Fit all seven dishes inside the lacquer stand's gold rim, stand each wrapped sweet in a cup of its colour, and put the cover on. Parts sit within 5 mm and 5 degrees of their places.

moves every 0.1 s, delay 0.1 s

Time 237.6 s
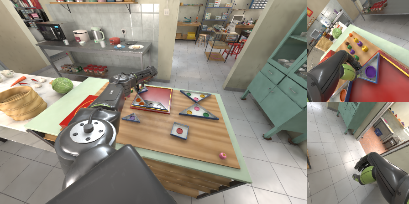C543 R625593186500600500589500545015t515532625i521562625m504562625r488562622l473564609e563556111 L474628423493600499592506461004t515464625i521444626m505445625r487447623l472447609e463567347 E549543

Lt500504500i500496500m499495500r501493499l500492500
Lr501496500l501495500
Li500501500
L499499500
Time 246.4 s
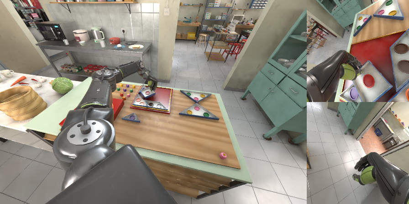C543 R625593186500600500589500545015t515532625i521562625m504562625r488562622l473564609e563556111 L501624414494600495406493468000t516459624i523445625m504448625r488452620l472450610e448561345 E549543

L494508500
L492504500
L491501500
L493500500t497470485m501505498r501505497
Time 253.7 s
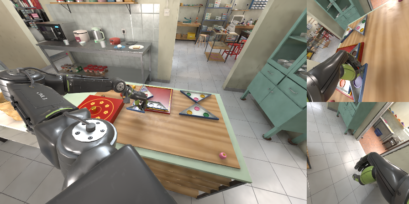C543 R625593186500600501589500545015t515532625i521562625m504562625r488562622l473564609e563556111 L489617365502600500407502463000t516459623i523446626m505448624r488450622l473449610e406546318 E549543

L539498544501503499500
L538500543502502499500
L537500542502502499500
L535499540502502499500m500506498
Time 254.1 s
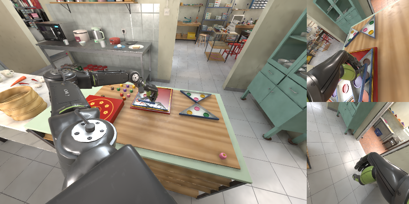C543 R625593186500600500589500545015t515532625i521562625m504562625r488562622l473564609e563556111 L505617384503600501406504467000t516459623i523446626m505448624r488450622l473449610e421554333 E549543

L531499535502502499500
L521504524
L511507514501501500500
L504506506
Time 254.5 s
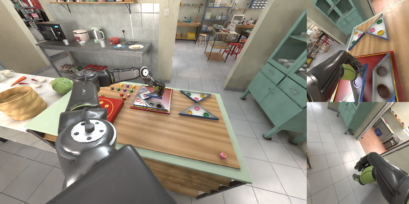C543 R625593186500600500589500545015t515532625i521562625m504562625r488562622l473564609e562556111 L515619395504600502405505470000t516459623i523446626m504448625r488450622l473449610e433559340 E549543

hold
hold
Li496520490m500505497
hold
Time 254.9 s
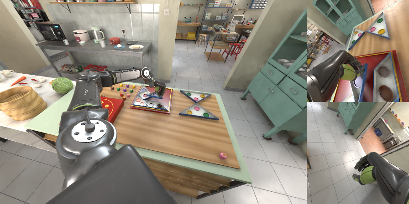C543 R625593186500600500589500545015t515532625i521562625m504562625r488562622l473564609e563556111 L515619395505600503405505470000t516459623i523446626m504448625r488450622l473449610e434559340 E549543

hold
hold
hold
L499498499
hold
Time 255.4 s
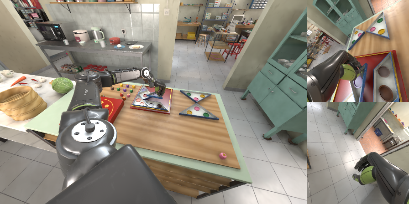C543 R625593186500600500589500545015t515532625i521562625m504562625r488562622l473564609e563556111 L515619395504600503405505470000t516459623i522446625m504448624r488451621l473449610e434559340 E549543

hold
hold
L501499498500496501500
L502500497499493503500
L502504496499491505500e503497502
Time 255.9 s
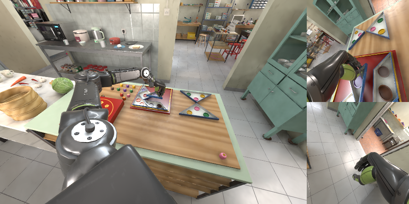C543 R625593186500600500589500545015t515532625i521562625m504562625r488562622l473564609e563556111 L515619394503600502406504466000t516459623i522446625m504448624r488451621l473449610e433558340 E549543

L502509496499491505500e505497503
L501515497
L499518498500498501500t502472486m501504498r501505497
L495513499
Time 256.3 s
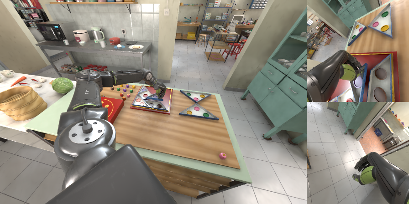C543 R625593186500600501589500545015t515532625i521562625m504562625r488562622l473564609e563556111 L515625393498600501410498457000t516459623i522446625m504448624r488451621l473449610e435559341 E549543

L492506499
L490502498
L489501497
L491501498
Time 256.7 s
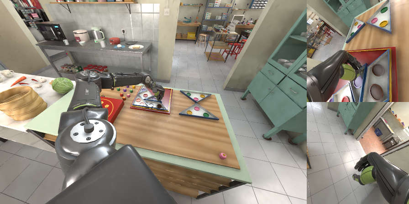C543 R625593186500600500589500545015t515532625i521562625m504562625r488562622l473564609e563556111 L512628393497600501410498457000t516459623i522446625m505448624r488450621l473449610e432558339 E549543

L495501499
L498501499
hold
hold
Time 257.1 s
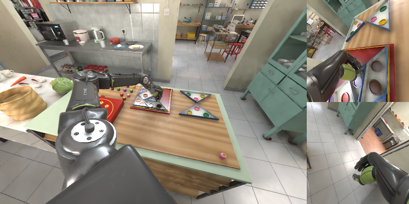C543 R625593186500600500589500545015t515532625i521562625m504562625r488562622l473564609e563556111 L510628393498600501410499457000t516459623i522446625m505447624r488450621l473449610e431558339 E549543

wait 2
Lt501485494i498511496m500502499r500503499
Lt499500500i500501500m500501500r500501500
Lt500502500i500498500m500498500r500498500l500498500
Lt500504500i501496500m500496500r500496500l500495500
Lt500507500i500491500m500492500r500491500l500486501
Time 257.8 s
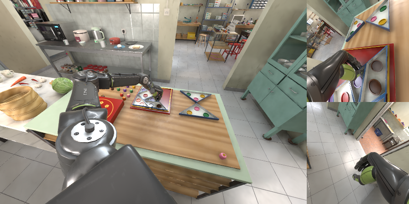C543 R625593186500600500589500545015t515532625i521562625m504562625r488562622l473564609e563556111 L510628393498600501410498457001t515461624i522444626m505446625r488448622l473448610e431558339 E549543

Li500493499r500492500l500488500
Li499497499r500493500
Li499500500l500498499
L501499500
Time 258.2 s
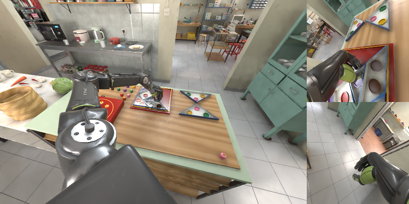C543 R625593186500600500589500545015t515532625i521562625m504562625r488562622l473564609e563556111 L510628392497600501410498457015t515468624i521437625m505439625r488439622l473436610e431558339 E549543

L502499501
L502496501
L501491500
L500484499
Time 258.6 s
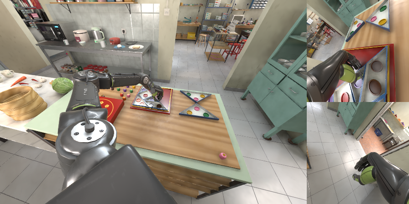C543 R625593186500600500589500545015t515532625i521562625m504562625r488562622l473564609e563556111 L510627393497600501410498457015t515468624i521438626m505438625r488438622l473436609e431558339 E549543

L499479499
L499478499
L499482499
L500488499
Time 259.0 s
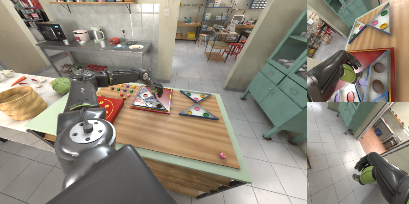C543 R625593186500600500589500545015t515532625i521562625m504562625r488562622l473564609e563556111 L510619393497600502410498457015t515468624i521438626m505438625r488438622l473436609e430556338 E549543

hold
hold
hold
Lt504499501i500496501m499499501
Lt526488497i502474501m499487505r499494501l499499500
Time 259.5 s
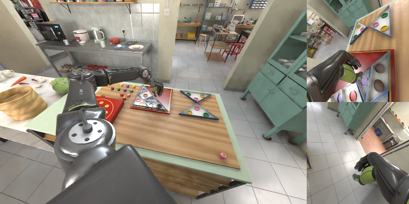C543 R625593186500600500589500545015t515532625i521562625m504562625r488562622l473564609e563556111 L510617392497600501410498457015t515468624i521438626m504438625r488438622l473436609e429556338 E549543

Lt545470485i504446492m499462505r498479504l496488500
Lt544454469i504438480m500426487r496442494l491471496
L500499500t520447459i503454477m501430477r496432480l488457487
Lt495456464i502476483m501457478r498448475l492457478
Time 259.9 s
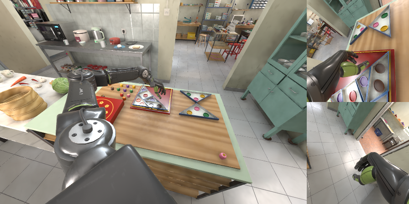C543 R625593186500600500589500545015t515532625i521562625m504562625r488562622l473564609e563556111 L510617392497600501410498457039t567431603i525377614m503378625r484395623l466414608e429556338 E549543

Lt487474478i501490492r499478485l495473482
Lt491491493i499500501m500498498l499489490
Lt498506505i493522517m500520512r500509507l499499499
Lt496521512i490555526m500567515r502547519l502520513
